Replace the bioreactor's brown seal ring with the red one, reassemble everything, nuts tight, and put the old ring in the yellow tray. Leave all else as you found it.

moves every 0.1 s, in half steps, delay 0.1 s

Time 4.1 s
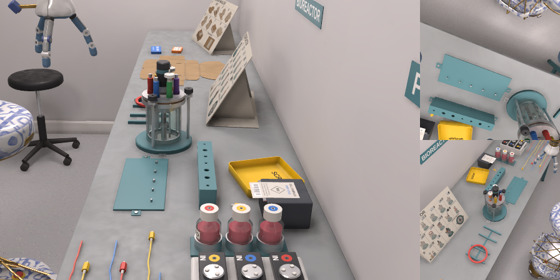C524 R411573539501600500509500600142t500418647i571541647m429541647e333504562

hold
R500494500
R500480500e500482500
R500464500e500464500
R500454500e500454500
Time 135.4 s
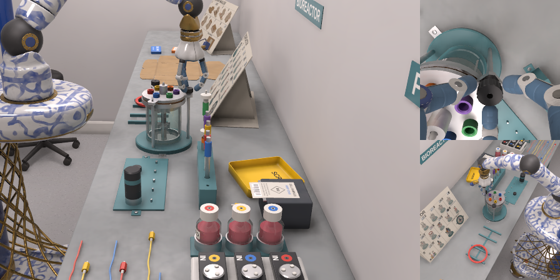C524 R488616614500600500524500403031t500476646i520512646m480511646e417517623

R500500500498620499500
R500500500498622499500e495524539
R500500500498622499500
R500500500498622499500
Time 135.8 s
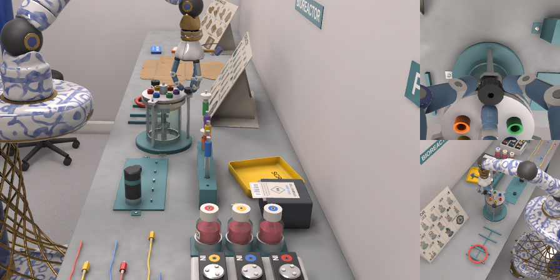C524 R488616614500600500440499420031t500476646i520512646m480511646e416521631

R498500499499622497500e499530537
R500500500501622498500e498538543
R500500500500616500500
R500500500500596500500
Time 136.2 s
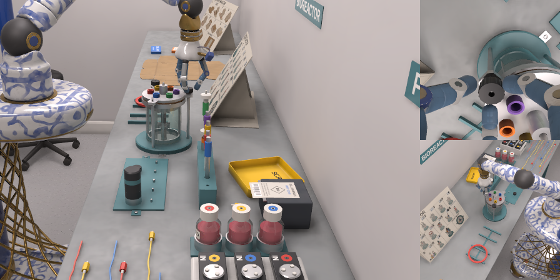C524 R488616614500600500400500496031t500476646i520512646m480511646e415528639

R501498498498572499500
R500500500500540500500
hold
R498500499
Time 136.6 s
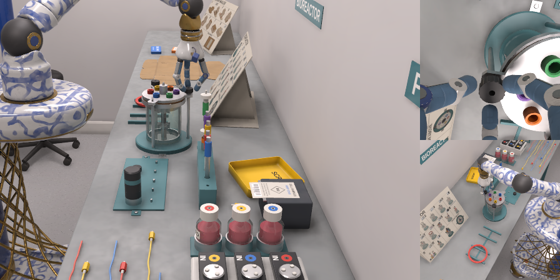C524 R488616614500600501405500530031t500476646i521512646m480511646e415531641

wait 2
Rt500499500
R501502498t500504500i496498500m504498500
R501506498
R498508499m504498500
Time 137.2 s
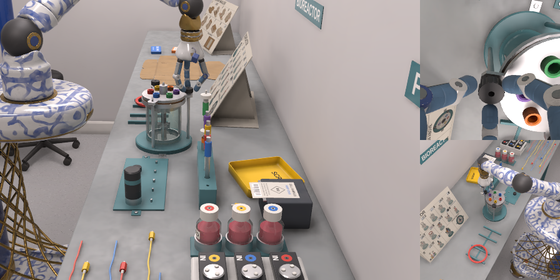C524 R488617614500600501404500529027t500479646i519511647m482510646e416531641

R498506499t500504501i501500500m504498500
R498504499m500501500
R498502499500496500500t500502499i495497498m504498498
R498502499500472500500t500506496i489493495m510494494
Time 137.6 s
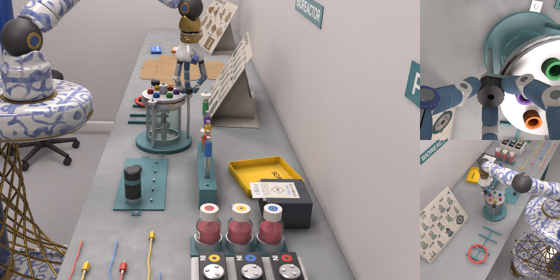C524 R488618614500600501404500528024t500481647i519511646m483510647e416531641

R498502499500444500500t500511494i483490492m516491491e500492493
R501500498500414500500t500510495i487493494m514493493
R500498500500390500500t500510495i487493494m515493493
R501498498500380500500t500511495i486492493m516492492
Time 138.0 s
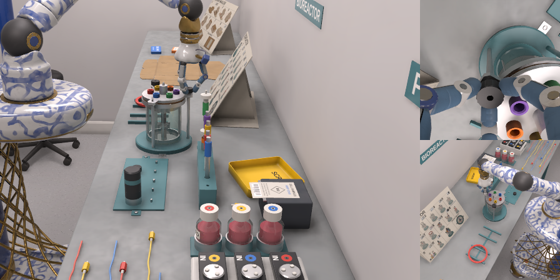C524 R488618614500600500405500470021t500481646i516510646m484508646e416527637

R500500500500378500500
R500500500500378500500i486491493e501476471
R501498498502380501500
R500500500501378503500
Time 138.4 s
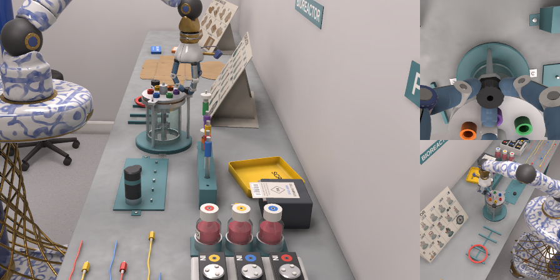C524 R488618614500600500463500407021t500481646i516510646m484508646e416521630

R500500500502378501500
R500500500502378501500
R500500500500378500500e504482470
R500500500500378500500
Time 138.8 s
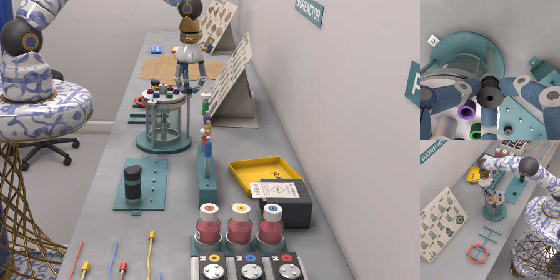C524 R488618614500600500550500413021t500481646i516509646m484508646e417516623

R500500500502378501500
R500500500501378503500
R500500500501380503500
R500500500502380501500
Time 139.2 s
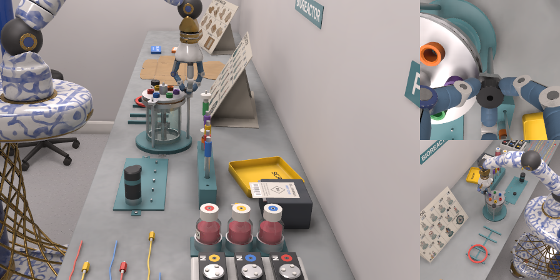C524 R488618614500600500599500485021t500481646i516509646m484508646e418513615

R500500500502378501500e505492473
R500500500502378501500
R500500500499378502500
R500500500500378500500
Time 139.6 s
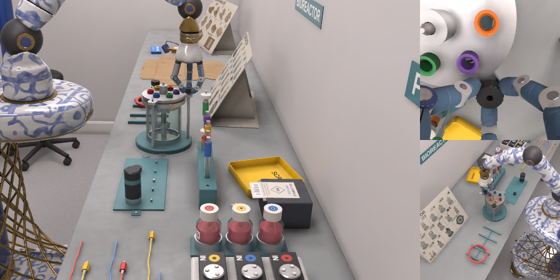C524 R488618614500600500574500568021t500481646i516509646m484508646e419511609

R500500500502380501500
R500500500501380503500
R500500500499378502500
R500500500500378500500e504498477
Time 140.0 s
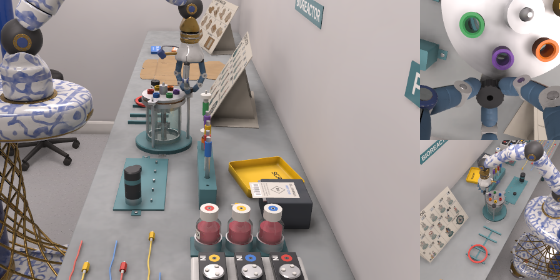C524 R488618614500600500494500600021t500481646i516509646m484508646e421511602

R498500499502378501500
R500500500502378501500
R500500500502380501500
R500500500500380500500
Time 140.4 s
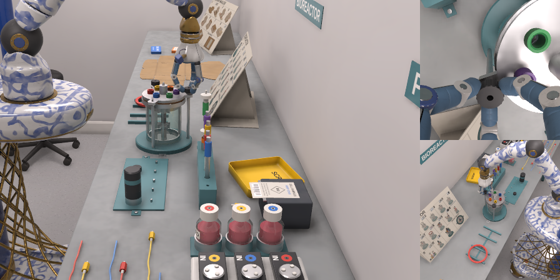C524 R488617614500600500418499557021t500481646i517509646m484508646e422511596

R500500500500382500500
R500500500502400501500i486491492m514492493
R500500500502424501500
R500500500500458500500
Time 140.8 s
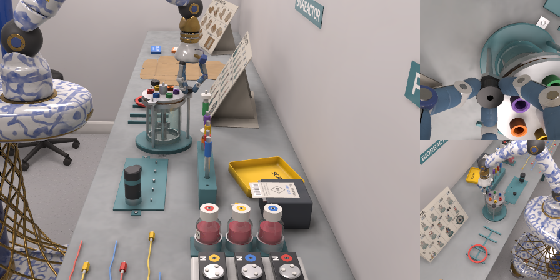C524 R488617614499600500401499488021t500481646i517509646m484508646e424511590

R500500500500486500500
hold
hold
Rt499509496i489493495m511494495
Rt500503499i496498499m504498499e502502489
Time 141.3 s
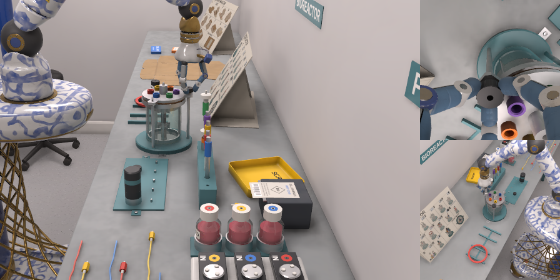C524 R488617614499600500402499482021t500481646i517509646m484508646e424511590

Rt500499500i501500500m499500500
Rt500499500i501501500m499500500
Rt500498500i501501500m499501500
Ri501501500m499501500
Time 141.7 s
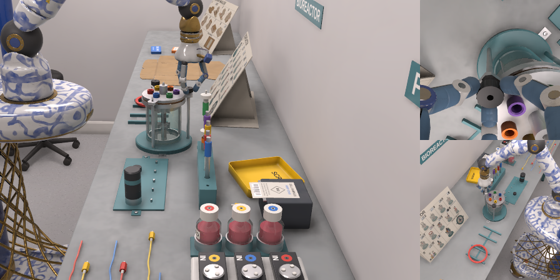C524 R488617614499600500402499482026t500479646i519510647m482510647e424511588

Ri501500499
hold
R500498500500504500500i501500500m499501500
R500496500500522500500t500499500i501501500m498501500e499498495
R500494500500546500500
R501494498500576500500t500498500m499501500
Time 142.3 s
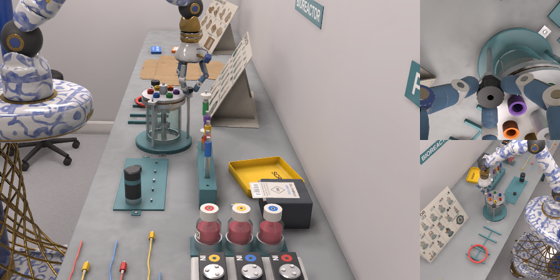C524 R488617614499600500400499493028t500478646i520511646m481511646e424511588

R500494500498600499500m499501500
R500496500498610499500
R500498500498612499500
R500500500498614499500
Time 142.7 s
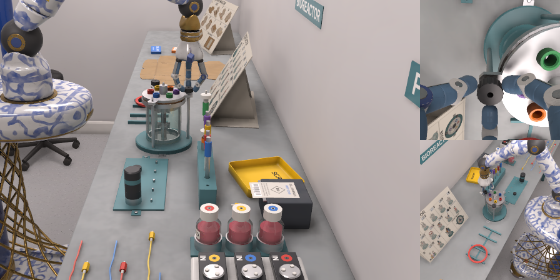C524 R488616613500600500421500561031t500476646i520511646m479512647e422510593

R500500500500614500500
R500500500501614498500i501501501
R500498500498614499500
R499498502498614499500
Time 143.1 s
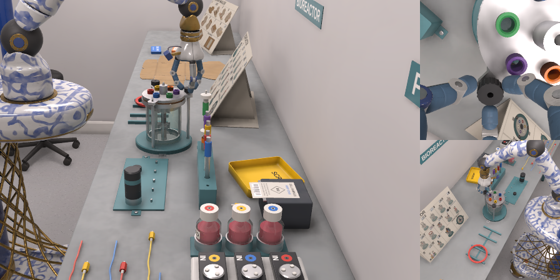C524 R488616613500600501492499600031t500476646i520512646m479512647e421510598

R500500500500614500500
R500500500500614500500e494504534
R500500500498614499500
R500500500498614499500
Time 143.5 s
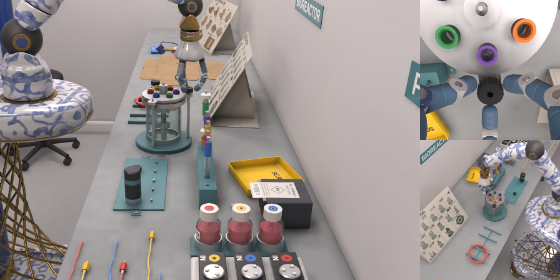C524 R488616614500600500569500572032t500476646i521512647m479512647e419510605

R499500497500614500500
R500500500500614500500
R500500500498612499500
R500500500498614499500
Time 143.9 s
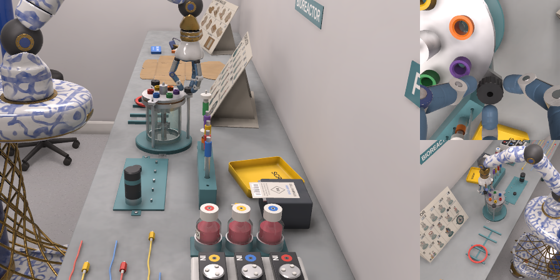C524 R488616614500600500600500497032t500476646i521512647m479512647e419512610

R500500500499614497500
R500500500499614497500
R498500499500614500500e495512536
R500500500500612500500
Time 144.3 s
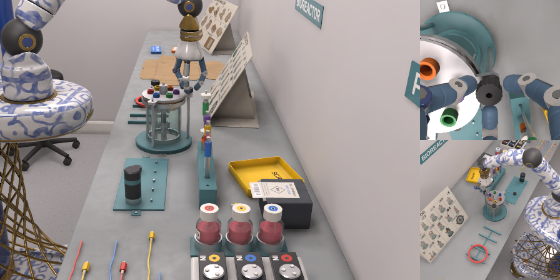C524 R488616614500600500564500423032t500476646i521512647m479512647e417513617

R500500500498612499500
R500500500498614499500
R500500500498614499500
R500500500500614500500
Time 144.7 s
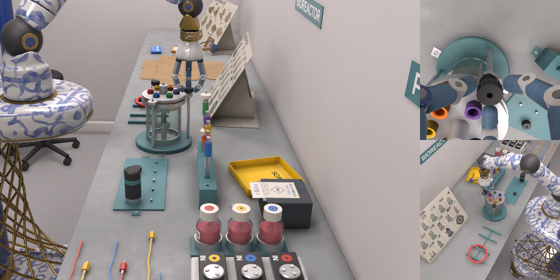C524 R488616614500600500486500401032t500476646i521512647m479512647e416517624

R500500500500614500500
R500498500498614499500
R500500500498614499500e494530545
R500500500498612499500
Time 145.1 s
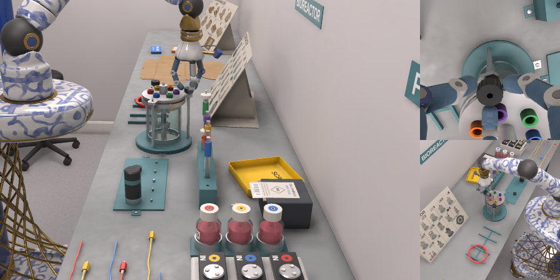C524 R488616614500600500417500444032t500476646i521512647m479512647e416521631

R500500500498610499500
R500500500498594499500
R500500500500574500500e498522522
R501500498500542500500
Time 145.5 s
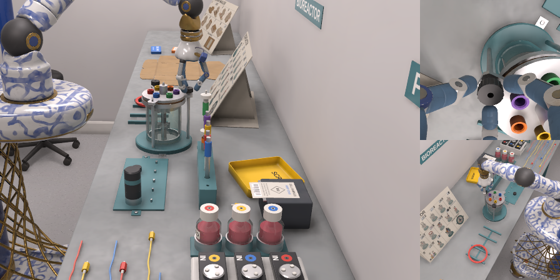C524 R488616614500600500401500515032t500476646i521512647m479512647e415527637

R500500500500514500500
hold
hold
R500502500t500502501i497498500m502499500
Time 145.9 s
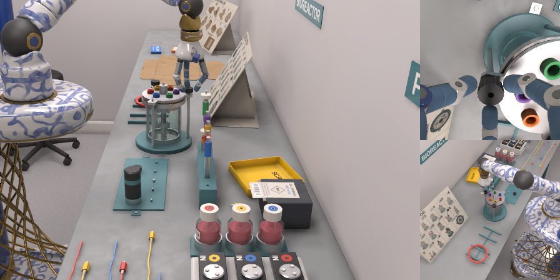C524 R488616614500600500404500527032t500476646i521512647m479512647e415527638

R498504499t500504501i495497500m504498500
R498506499t500504500m504498500
Rt500506500i495497500m504498500
R500502500t500501500i499499500m504498500
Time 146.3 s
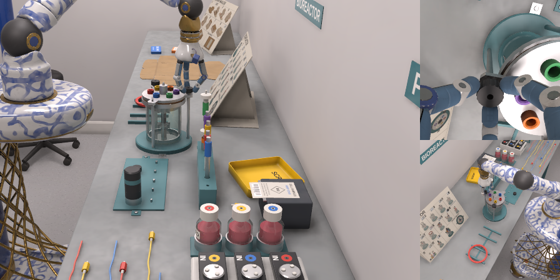C524 R488617614500600500404500526024t500480647i518510647m482510647e415528638

R500502500500496500500t500505498i493496496m506497497
R498502499500472500500t500509495i487492492m512493493
R498500499500444500500t500514493i482489489m516491490
R500500500502416501500t500509496i488493494m511494495
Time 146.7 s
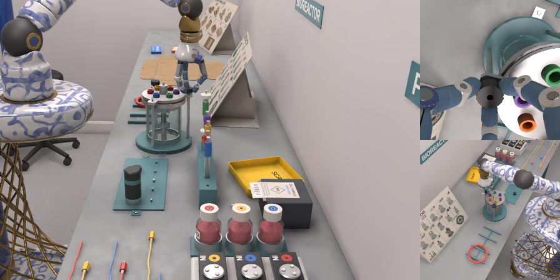C524 R488618614500600500400500506022t500481646i516510646m483509646e415526636

R500500500502396501500t500510496i488492494m512495495
R500500500500388500500t500511495i486491493m513494494e502476473
R500500500500386500500t500512495i485490492m515493492
R500500500502386501500t500513494i484490491m516492491
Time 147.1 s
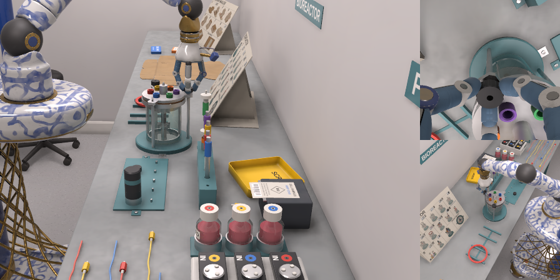C524 R488618614500600500425500433022t500481646i516510646m484509646e416521630

R498500499502386501500i484489491
R498500499500386500500
R500500500500386500500e503484472
R500500500501386503500
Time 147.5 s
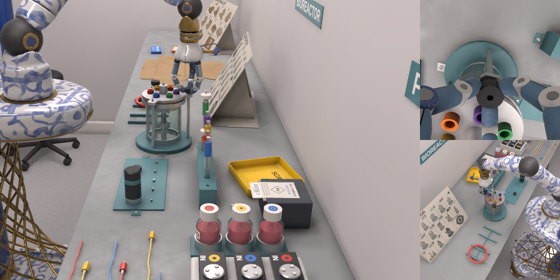C524 R488617614500600500500500400021t500481646i516509646m484509646e417516623

R500500500501384503500
R500500500502386501500
R500500500502386501500
R500500500502386501500
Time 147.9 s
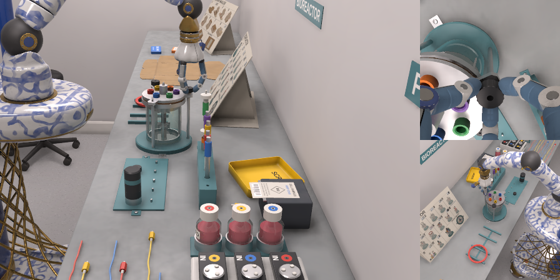C524 R488617614500600500575500433021t500482646i516509646m484509646e418513616

R500500500502386501500e504492474
R500500500500386500500
R500500500500386500500
R500500500501386503500
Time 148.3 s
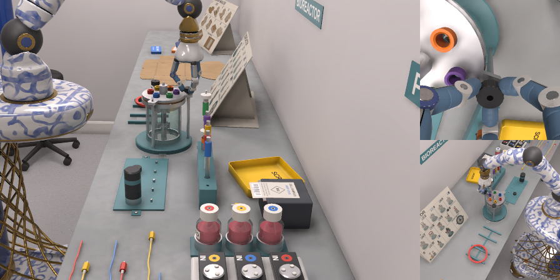C524 R488617614501600500599499511021t500482646i516509646m484509646e419511610

R500500500501388503500
R500500500500386500500
R498500499500386500500
R500500500502386501500
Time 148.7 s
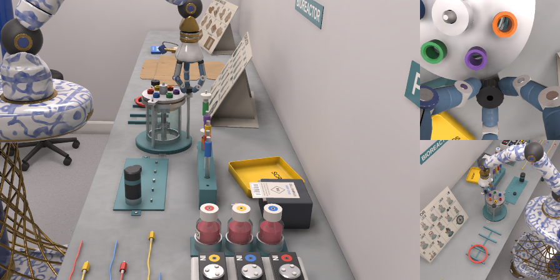C524 R488617614500600500559500581021t500482646i516509646m484509646e420510603

R500500500502386501500
R498500499500386500500e503500479
R499500502500386500500i483491491m515491492
R500500500499386502500
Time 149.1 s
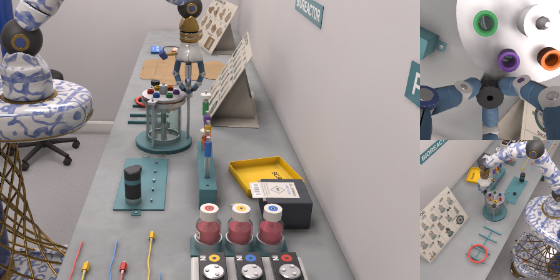C524 R488617614500600500479500598021t500481646i516509646m484509646e421510598

R500500500502386501500
R500500500502386501500
R500500500500386500500
R500500500500386500500
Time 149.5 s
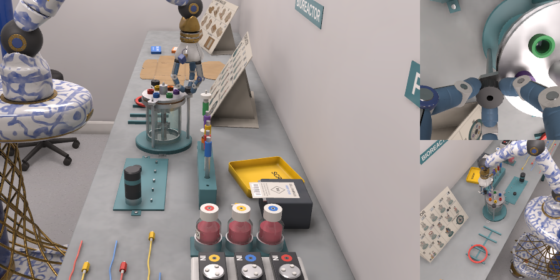C524 R488617613500600500413500549021t500481646i516509646m484509646e423511592

R500500500502390501500e505502480
R500500500502404501500
R500500500500426500500
R500500500500458500500e504502481
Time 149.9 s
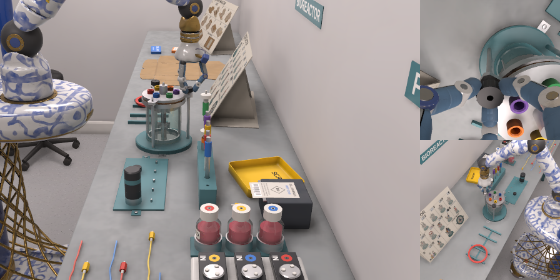C524 R488617613500600500402500482021t500481646i516510646m484509646e424511588

Rt500510495i486492493m513493493
Rt500508496i489493494m510495495
Ri489493495
Rt500507497i492495496m508496496
Rt500502499i497498499m503498499
R500498500t500499500i500501500m499500500e501502491
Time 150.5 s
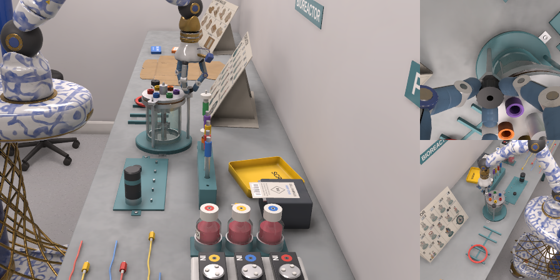C524 R488617613500600500403500476022t500481646i516510646m483510646e425511586

Rt500499500i501501500m499500500
Rt500498500i501501500m498501500
Rt500498500i502501500
hold
hold
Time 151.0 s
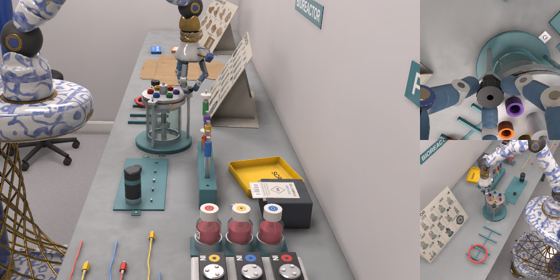C524 R488617613500600500403500476028t500478646i519511647m481511646e425512585

R500500500500502500500t500499500i501501500m499501500
R500498500500522500500
R498494499500546500500m499501500
R498492499500576500500t500499500
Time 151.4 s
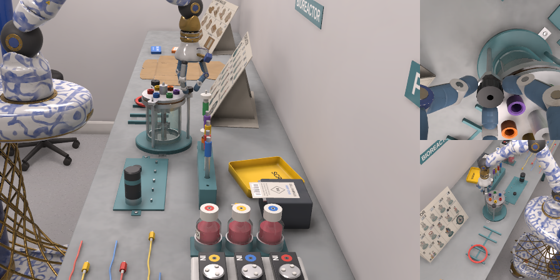C524 R488616613500600500400500492030t500477646i520512647m480511646e424511586

R499494502500600500500
R500496500498612499500
R500498500498614499500
R500500500500614500500
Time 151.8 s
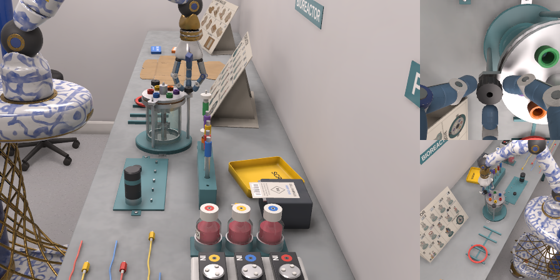C524 R488616613500600500424500565031t500476646i520512647m480512646e422510591

R500500500500614500500
R500500500498614499500
R500500500498614499500
R500500500500614500500
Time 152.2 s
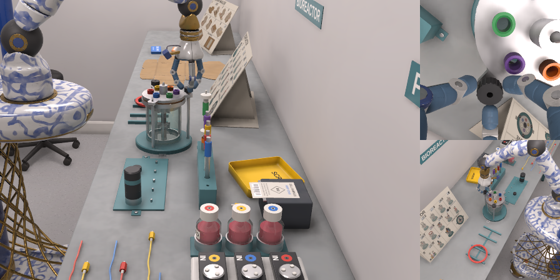C524 R488616614500600500497500600031t500476646i520512647m480512646e421510596

R500500500500614500500
R500500500500614500500
R500500500498614499500
R500500500498614499500
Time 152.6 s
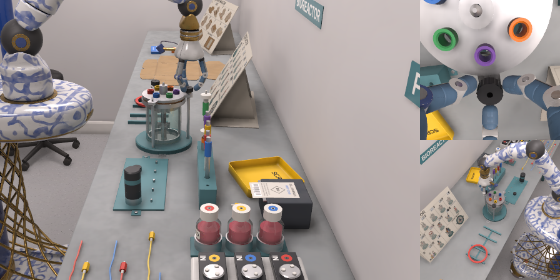C524 R488616614500600500573500569031t500476646i520512647m480512646e420510602

R498500499500614500500
R498500499500614500500
R500500500498614499500
R500498500498614499500
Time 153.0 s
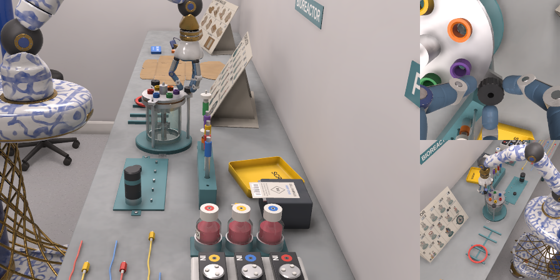C524 R488616614500600500600500491031t500476646i520512647m480512646e419511607

R500498500498614499500
R501500498498614499500e493508535
R500500500499612497500
R499500502499614497500
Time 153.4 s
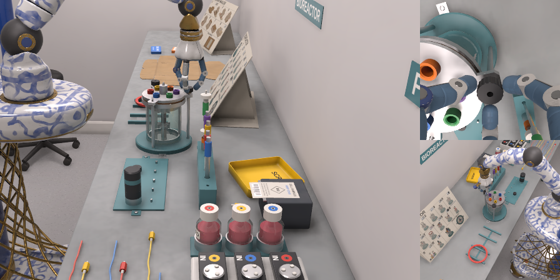C524 R488616614500600500561500420031t500476646i520512647m480512646e417512614

R498500499500614500500
R500500500500614500500
R500500500498614499500
R500500500498614499500
